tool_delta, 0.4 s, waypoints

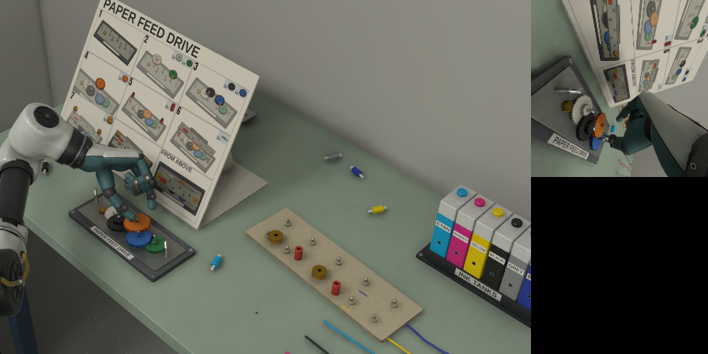R -172 975 1101, 49 71 -51, 74 -3 68, 16, tips 15 24 125, 15 66 126, 7 44 74, -10 40 66, -21 39 59. Base. Camera 1042, 3 63 78, 100 -5 0

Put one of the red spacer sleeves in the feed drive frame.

R427545555501500501494t500505499i501495499m499500500r500500501l500500501 B500500500
